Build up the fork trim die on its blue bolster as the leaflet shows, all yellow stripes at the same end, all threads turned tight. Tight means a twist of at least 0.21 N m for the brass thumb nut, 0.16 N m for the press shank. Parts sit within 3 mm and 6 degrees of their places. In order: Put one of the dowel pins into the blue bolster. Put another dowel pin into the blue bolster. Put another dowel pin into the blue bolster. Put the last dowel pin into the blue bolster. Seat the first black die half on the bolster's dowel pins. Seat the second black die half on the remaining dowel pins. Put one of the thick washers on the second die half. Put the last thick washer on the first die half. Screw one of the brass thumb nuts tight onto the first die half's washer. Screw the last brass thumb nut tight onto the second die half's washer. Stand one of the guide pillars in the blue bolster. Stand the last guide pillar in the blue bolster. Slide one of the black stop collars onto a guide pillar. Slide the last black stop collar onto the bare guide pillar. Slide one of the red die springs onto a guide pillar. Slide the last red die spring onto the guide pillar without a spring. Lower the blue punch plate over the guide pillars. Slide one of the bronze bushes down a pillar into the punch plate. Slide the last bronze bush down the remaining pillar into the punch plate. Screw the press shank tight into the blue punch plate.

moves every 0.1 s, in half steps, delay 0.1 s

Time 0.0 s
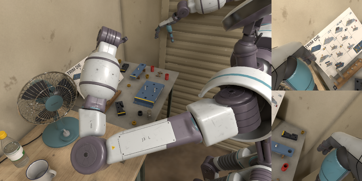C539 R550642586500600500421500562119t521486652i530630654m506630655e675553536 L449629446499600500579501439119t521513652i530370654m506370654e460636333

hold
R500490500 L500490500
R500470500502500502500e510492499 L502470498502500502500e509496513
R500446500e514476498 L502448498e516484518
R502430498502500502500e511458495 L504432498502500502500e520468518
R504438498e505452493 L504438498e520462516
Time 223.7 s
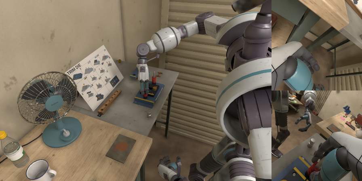C539 R509687483505600495484496401024t521535654i534579655m509580655e608601543 L541731383546540579584453475040t521473653i530412655m506412654e578660232

R500500500500506500500t500492500i500508500m500508500
R500496500500506502500t500490500i500511500m500510500
R502484500t500490500i500511500m500511500
R502462500t500490500i500511500m500511500
R502436500t500490500i500511500m500511500
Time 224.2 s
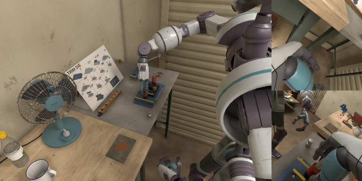C539 R509683483504600495480496402051t521522654i534594655m509594655e611600543 L541731383546540579584453475040t521473653i530412655m506412654e578660232

R500420502500502498500
R499416506500504498500
R499434522498514500500
R496456554500532500500
R493484580500550500500
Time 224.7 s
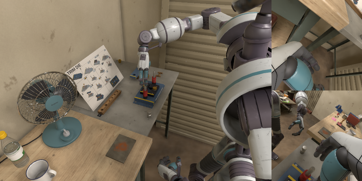C539 R509665488504600495469496405065t521515654i534601655m509602655e617594543 L541731383546540579584453475040t521473653i530412655m506412654e578660232

R491504596500560502500
R490520602502564502500
R490526606502564502500
R490532604502566502500
R490536604504566502500
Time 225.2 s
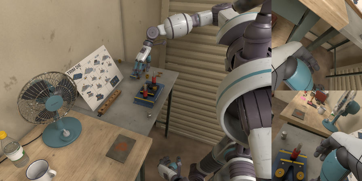C539 R506669514500600494423496436065t521515654i534601655m509602655e632588542 L541731383546540579584453475040t521473653i530412655m506412654e578660232

R488538601504566500500
R488538601504564500500
R488540601504564502500
R488540601504564502500
R488540601504564500500
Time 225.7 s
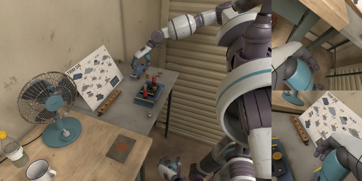C539 R503679540498600497401498488065t521515654i534601655m509602655e636587541 L541731383546540579584453475040t521473653i530412655m506412654e578660232

R488540599504564500500
R487536593506560501500
R489530581506552501500
R491522563504540500500
R495514542504528500500
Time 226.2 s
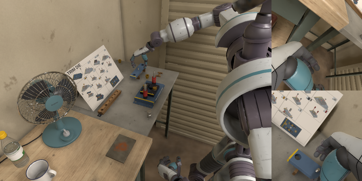C539 R500687562498600499407498536065t521515654i534601655m509602655e632590542 L541731383546540579584453475040t521473653i530412655m506412654e578660232

R495506524504516500500e488500503
hold
R498500504
hold
R502502500500500498500
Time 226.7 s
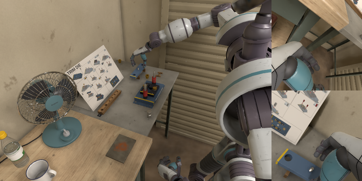C539 R500688566498600501410498543065t521515654i534601655m509602655e630590542 L541731383546540579584453475040t521473653i530412655m506412654e578661232

hold
hold
R494510497t501502500i500497500m500497500
R493524495t501506500i500498500m500498500
R493542495t500502500i500499500
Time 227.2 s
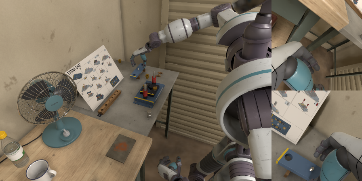C539 R499690565499600501410498543061t521517654i534599655m509600655e629591542 L541731383546540579584453475040t521473653i530412655m506412654e578661232

R496550500i500499500m500499500
R498544500
R500528500
R500512500
hold
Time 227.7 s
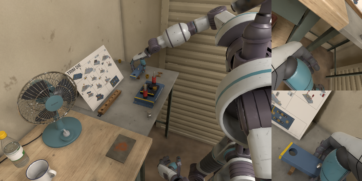C539 R499699565499600501410498543060t521518654i534599655m509599655e626594543 L541731383546540579584453475040t521473653i530412655m506412654e578661232

hold
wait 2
Rt500503500i500496500m500496500
Rt500504500i500495500m500495500
Rt500504500i500495500m500495500
Rt500504500i500494500m500494500
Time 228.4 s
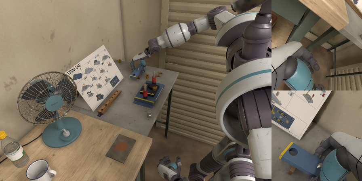C539 R499699565499600501410498543053t521521654i534595655m509595655e626594543 L541731383546540579584453475040t521473653i530412655m506412654e578661232

Rt500504500i500499500m501500500
Rt500504500
Rt500500499i500498499m500498499
Rt501510498i499491499m499491498
Rt502522495i499485497m499486496
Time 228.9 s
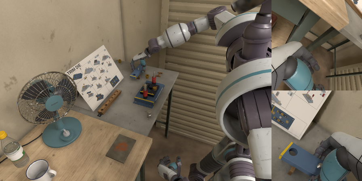C539 R498699565499600501410498543048t522525653i534594655m509594655e626594543 L541731383546540579584453475040t521473653i530412655m506412654e578661232

Rt502531492i498482496m499483495
R502494498
R502482498
R502462498t503530492
R501440494
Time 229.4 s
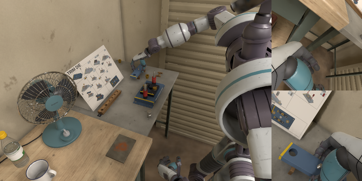C539 R499698565499600501410499543046t521525653i533592654m508592655e627594543 L541731384546540579584453475040t521473653i530412655m506412654e578661232

R505424476
R516416446
R523422422
R527428410
R529440407
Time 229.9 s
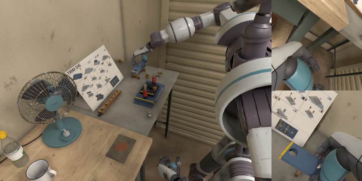C539 R503681552498600502410498543046t521525653i533592654m508592655e636587541 L541731384546540579584453475040t521473653i530412655m506412654e578661232

R529444405
R529446405
R530448401
R532450399
R532454399
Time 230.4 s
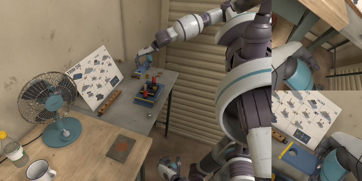C539 R511669525498600502410498543046t522525653i533592654m508592655e643582539 L541731384546540579584453475040t521473653i530412655m506412654e578661232

R529456403
R529458405
R526464414
R523474426
R516492448
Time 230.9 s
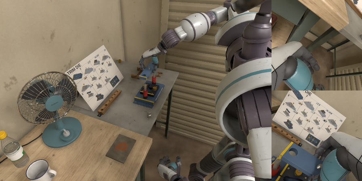C539 R517662505498600502410497543046t522525653i533592654m508591655e645581539 L541731383546540579584453475040t521473653i530412655m506412654e578661232

R509514473
R503526490
R500522498
R498510498
hold
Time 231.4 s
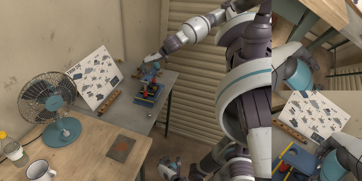C539 R518669501499600501410498543046t522525653i533592654m508591655e643583540 L541731384546540579584453475040t521473653i530412655m506412654e578661232

hold
R502488498
hold
hold
R498498500500498496500
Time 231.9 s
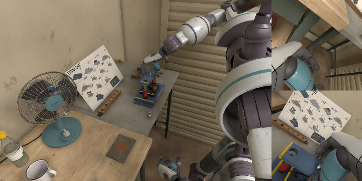C539 R518669501499600501410498543046t522525653i533592654m508591655e643583540 L541731384546540579584453475040t521473653i530412655m506412654e578661232

R496506500501498492500
R496518498
R498526496
R502532498
R502530500
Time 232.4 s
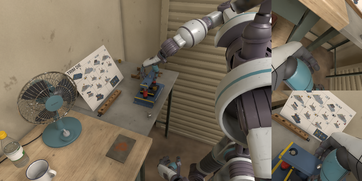C539 R517677501502600501409501542046t522525653i533592654m508591655e638586541 L541731384546540579584453475040t521473653i530412655m506412654e578661232

R502520498
R500508496
R500502498
R500500498
R502498498
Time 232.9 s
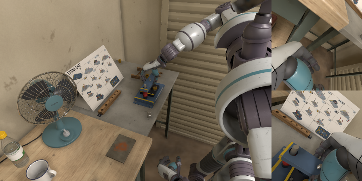C539 R517682501502600501409501542046t522525653i533592654m508591655e637588541 L541731384546540579584453475040t521473653i530412655m506412654e578661232

R502496498
R502496498
R500498498
hold
R502498500
hold
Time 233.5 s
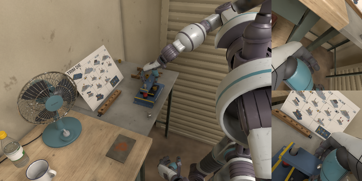C539 R517683501502600502409501542045t522525653i533591654m508591654e637588541 L541731383546540579584453475040t521473653i530412655m506412654e578661232

hold
R500490500500500500500
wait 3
R500490498
hold
hold
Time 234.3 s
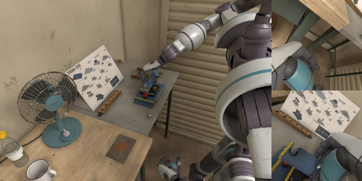C539 R517683501502600502409501542046t522525653i533591654m508591654e637588541 L541731384546540579584453475040t521473653i530412655m506412654e578661232

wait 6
R502502498t501518497i499491499m500492498
R502506498t500502500i500499500m500499500
R502508498t500499500i500501500m500501500
hold
Rt500499500i500501500m500501500
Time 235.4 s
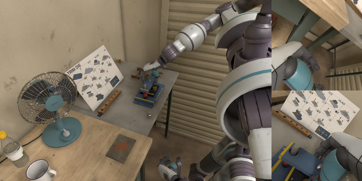C539 R517683501501600502409500542049t522523653i533593654m508593655e636588541 L541731383546540579584453475040t521473653i530412655m506412654e578661232

hold
Rt500496500i500504500m500504500
Rt500495500i500505500m500505500
Rt500497500
Ri500501500m501500500
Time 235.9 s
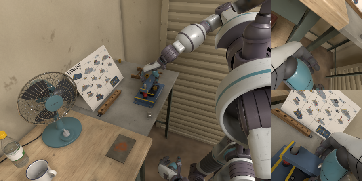C539 R518684501502600502409501542058t521519653i533598654m508597655e636588541 L541731383546540579584453475040t521473653i530412655m506412654e578661232

R500492500i500499500
R500480500t500501500i500498500
R500458502
R501434506500498500500
R499422522500494500500
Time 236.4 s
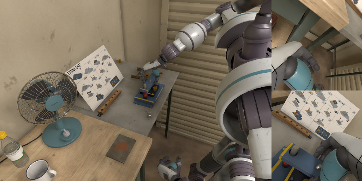C539 R517678501502600502409501542057t521519653i533597654m509597655e639585540 L541731383546540579584453475040t521473653i530412655m506412654e578661232

R500430552500490500500
R500452585500486502500
R500478607498482504500
R498500617498480504500
R498520619500480504500
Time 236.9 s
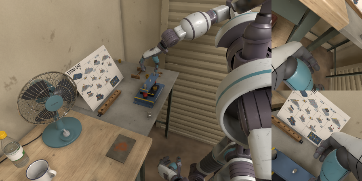C539 R517666519500600501405500531056t521519653i533597654m509597655e650576537 L541731383546540579584453475040t521473653i530412655m506412654e578661232

R499536613500480504500
R500550607500482504500
R499564597500484504500
R500580583502486504500
R501586564502488502500
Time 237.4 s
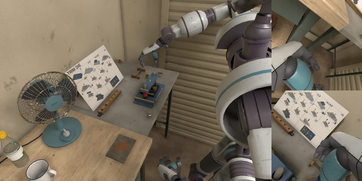C539 R517678546498600500401498514056t521519653i533597654m509597655e647578538 L541731383546540579584453475040t521473653i530412655m506412654e578661232

R501584542
R499570522500496500500
R501548508
R502526502
R502510500
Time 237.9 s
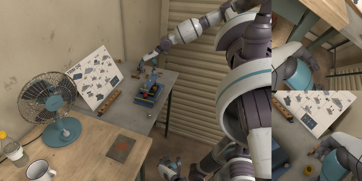C539 R517695554497600500400497509056t521519653i533597654m509597655e642584540 L541731383546540579584453475040t521473653i530412655m506412654e578661232

hold
hold
hold
R495504493t500503500i500497500m500497500
R493510489t500505500i500494500m500495500
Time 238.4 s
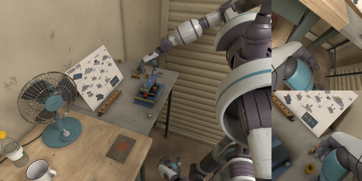C539 R518696554497600500400497509056t521520653i533596654m509597655e641584540 L541731383546540579584453475040t521473653i530412655m506412654e578661232

R493520487i500495500m500495500
R495528491502500502500t500504500i500495500m500495500
R496528496t500504500i500495500m500495500
R500520500t500504500m500496500
R500508500500500500500t500501500i501500500m500499500
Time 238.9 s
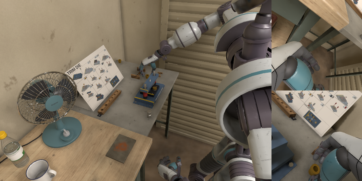C539 R516702552496600501400496509041t522526653i533588655m509589655e639587540 L541731383546540579584453475040t521473653i530412655m506412654e578661232

Rt500507499i500497500m499496499
Rt500501500i500499500m500499500
R500500500t500503500m500498500
Rt499500500i500499500
Rt500504500i500495500m500495500
Rt500504500
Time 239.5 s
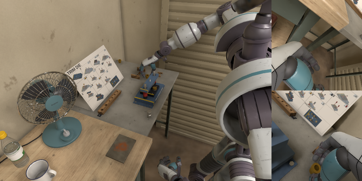C539 R516703552496600501400496509034t521530653i534585655m509585654e639587540 L541731383546540579584453475040t521473653i530412655m506412654e578661232

Rt500504500i500495500m500495500
Rt500504500i500495500m500495500
Rt500504500i500495500m500495500
Rt500499500i500495500m500498500
Rt500504499i500499499
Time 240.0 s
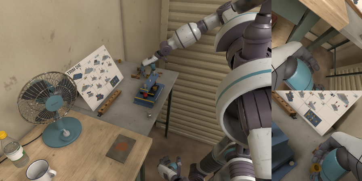C539 R516702552496600501400496509023t522535654i534578655m509578655e639587540 L541731383546540579584453475040t521473653i530412655m506412654e578661232

Rt501511497i499496498m500496498
Rt501519495i499494498m499493497
R500498500t501519495i499492498m499492497
R500488500i499491497m499491496
R500474496i498490497
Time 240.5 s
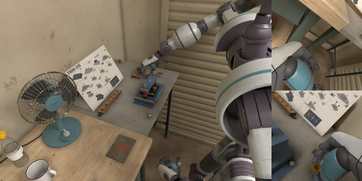C539 R516702552496600501400496509020t522537653i534578655m509578654e639587540 L541731383546540579584453475040t521473653i530412655m506412654e578661232

R504450484
R509430471
R515418455e544464487 Le500500500
R520416446
R521414438
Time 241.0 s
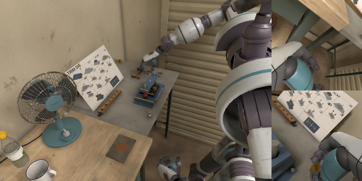C539 R519685544496600501401496509020t522537653i533577654m508577654e648579538 L541731383546540579584453475040t521473653i530412655m506412654e578661232

R524416432
R522426428
R522432428
R522450432
R519468442
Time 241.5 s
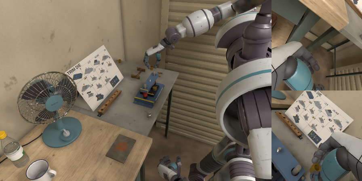C539 R524667528496600501401496509020t522537653i533577654m508577654e659570533 L541731383546540579584453475040t521473653i530412655m506412654e578661232

R513486457
R507496475
R503502488
hold
hold
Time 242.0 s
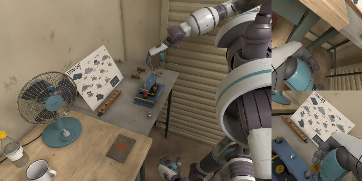C539 R527665520496600501401496509020t522537653i533577654m508577654e660569532 L541731383546540579584453475040t521473653i530412655m506412654e578661232

hold
R500502498498500500500
R502506498496500502500
R502508500496500504500
R500508500
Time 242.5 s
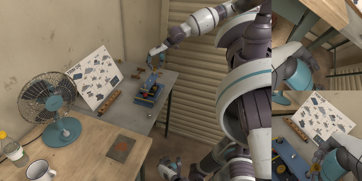C539 R527666520495600499401495509020t522537653i533577654m508577654e660568532 L541731383546540579584453475040t521473653i530412655m506412654e578661232

R500506500
R500506500
R500508500
R500512498
R500512500
